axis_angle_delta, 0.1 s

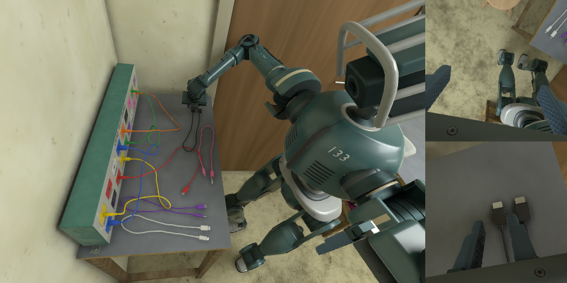R 281 -528 47, -14 -46 -87, -96 30 -1, 30. L 340 280 445, 0 0 -100, 0 -100 0, 110. Base. Camera 560 215 740, -33 -56 -76, -93 34 15

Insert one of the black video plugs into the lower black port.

right position: -0.4 -0.7 -1.0; rotation: 0.08 0.25 -0.96 1.0; gripper: 2.7
left position: 0.0 0.0 0.0
base: 0.0 0.0 0.0
